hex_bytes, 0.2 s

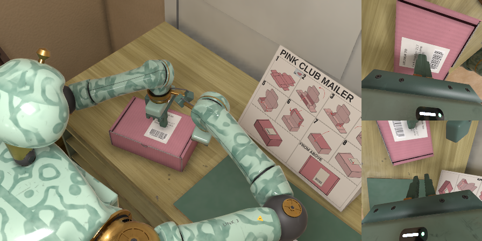R 69 945 732, 0 90 44, 37 -41 83, 15. L -53 1031 827, 5 100 -1, -40 1 -92, 0. Base. Camera 1118, 0 78 63, 100 0 0

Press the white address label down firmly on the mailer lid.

800800800800800800DCD807816775800800800FFA800800800
